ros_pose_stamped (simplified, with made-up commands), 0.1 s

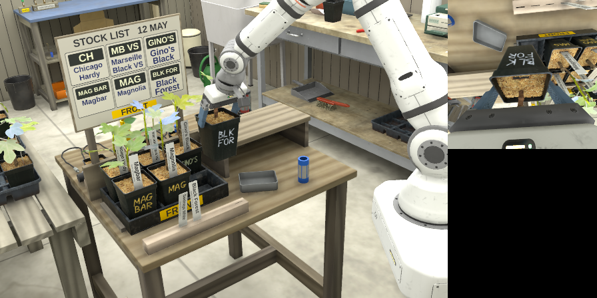R 552 -351 260, 28 -35 -89, 81 59 2, 99. Base. Camera 446 947 822, 7 -89 -45, -100 -4 -7
pose: {position: {x: 0.5516, y: -0.3507, z: 0.2596}, orientation: {x: 0.445, y: 0.865, z: -0.095, w: 0.210}}
gripper: {position: 0.0989}
base: {forward: 0.0000, left: 0.0000, turn_left: 0.000}

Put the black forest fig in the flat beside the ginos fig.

pose: {position: {x: 0.5933, y: -0.3613, z: 0.2243}, orientation: {x: 0.446, y: 0.864, z: -0.089, w: 0.217}}
gripper: {position: 0.0940}
